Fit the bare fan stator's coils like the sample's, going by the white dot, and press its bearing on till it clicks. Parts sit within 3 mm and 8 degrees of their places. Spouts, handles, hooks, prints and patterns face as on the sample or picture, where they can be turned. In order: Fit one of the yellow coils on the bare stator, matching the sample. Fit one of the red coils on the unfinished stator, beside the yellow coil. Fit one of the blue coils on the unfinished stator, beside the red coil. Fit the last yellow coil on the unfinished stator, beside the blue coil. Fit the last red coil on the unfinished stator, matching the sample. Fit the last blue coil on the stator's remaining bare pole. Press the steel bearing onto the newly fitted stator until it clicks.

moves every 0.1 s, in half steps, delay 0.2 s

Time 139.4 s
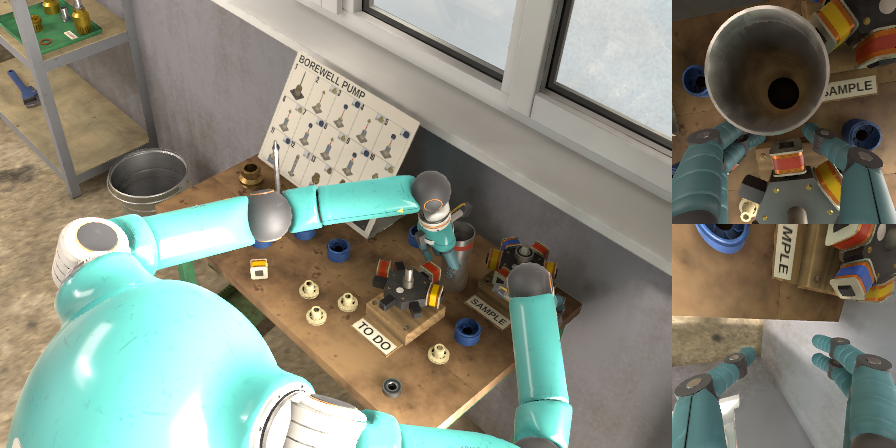C542 R598778479532589532555455570062t500460645i512539647m488539647e568744388 L555776527520596520550508414039t500529645i512472646m488472646e470729507

L502500496498514508500t500494499i500506499m500504499
L502502498498512508500t500485494i500515495m500511496
L500502498498510508500t500477488i500525491m500518492
L500502498498510506500t500478488i500523491m500518492
L496500500500508504500t500485493i500516494m500512496
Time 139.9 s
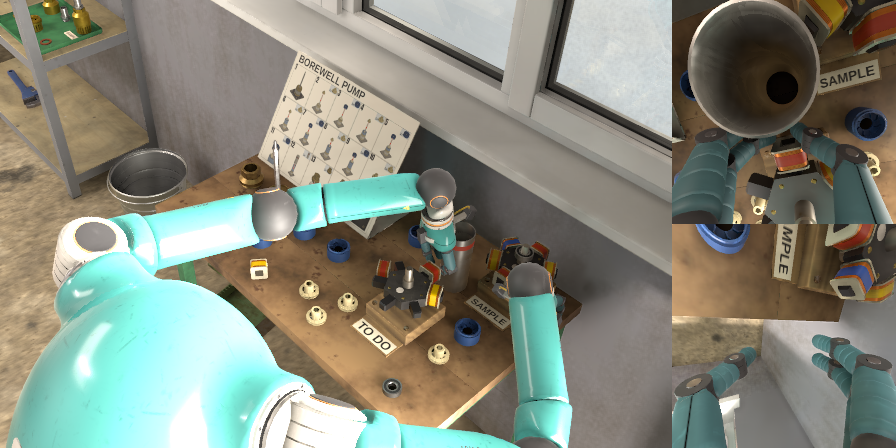C542 R598778479532589532555455570062t500460645i512539647m488539647e568744388 L554777526514598517540510409014t500514644i512480646m488485645e473726504

L490500497500504502500t500495499i500505500m500504500
L483500491t500500502i500499502m500500502
L477502487t500505504i500496503m500496503
L473504485t500506503i500495502m500495502
L475504487t500507503i500495502m500495502
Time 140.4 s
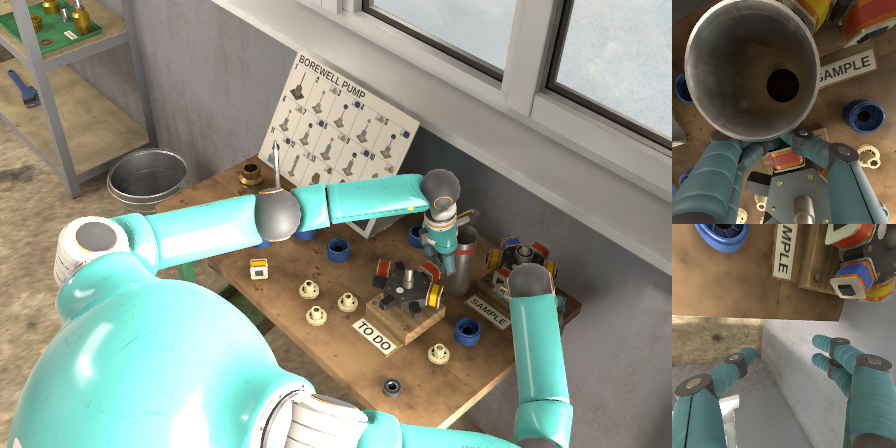C542 R598778479532589532555455570062t500460645i512539647m488539647e568743388 L555776524512598516534511407000t500503640i512495643m488495643e473725504

L477506489t500507502m500496501
L477506489t500507502i500497501m500496501
L496496498500500500500t500507503
Lt500504503i500500501m500498502
Lt500504502i500499501m500496502
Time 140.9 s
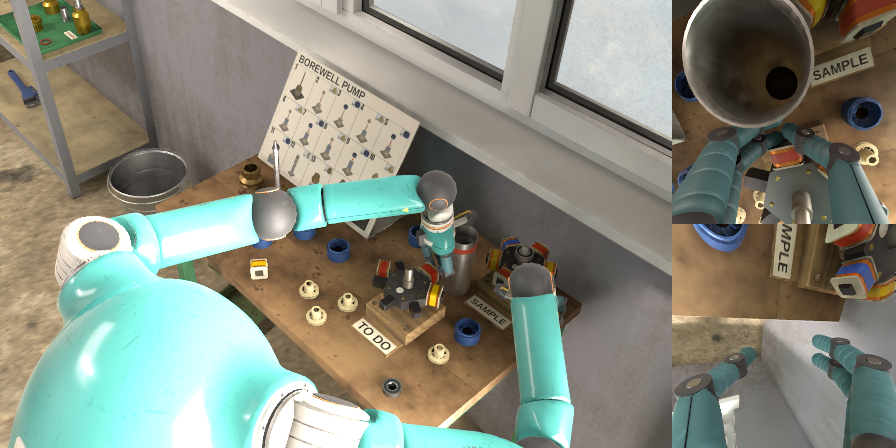C542 R598779479532589532555455570062t500460645i512539647m488539647e568744388 L554776523513598516534511407000t500507642i512490645m488492645e471727506

Lm500498500
hold
hold
L496500500
L498502502
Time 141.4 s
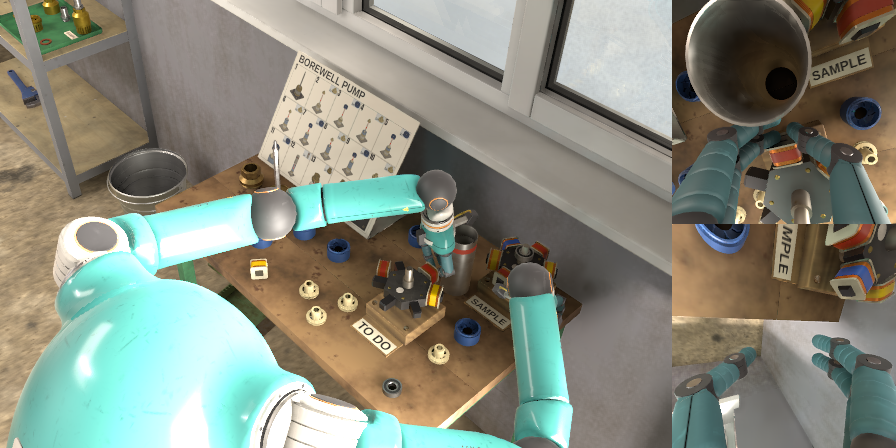C542 R598778479532589532555455570062t500460645i512539647m488539647e568744388 L554775523514598516534511407005t500512645i512488646m488489646e472726506

L500502502
L500502502t500499500i500501500m500501501
L500504506t500502500i500499500m500498501
L500504508498500502500
L502504508i500498500
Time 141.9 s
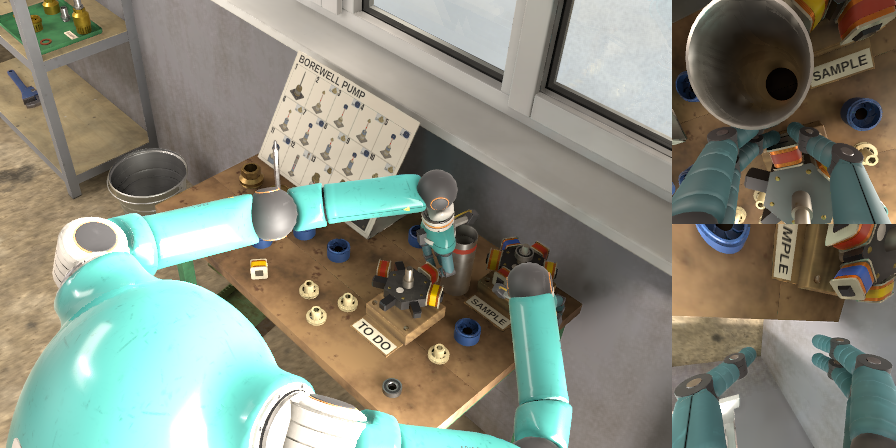C542 R598778479532589532555455570062t500460645i512539647m488539647e568743388 L554776524513598516534511407006t500512645i512489646m488489646e472726505

L496504502t500502500i500498500m500498500
L483504491
L477504487
L479504489t500501501
L481504491498500504500
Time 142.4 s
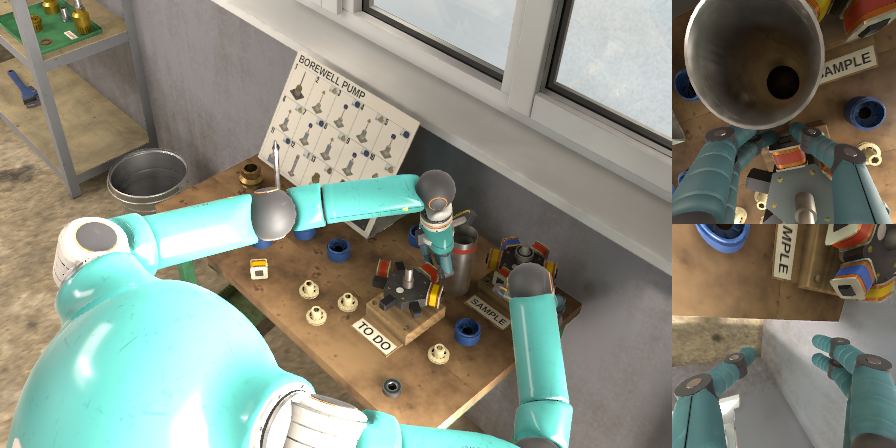C542 R598778479532589532555455570062t500460645i512539647m488539647e568744388 L553777524513598516534511407011t500515645i512486646m488486647e472726506

hold
L492502496
L502502504
L506500506
hold
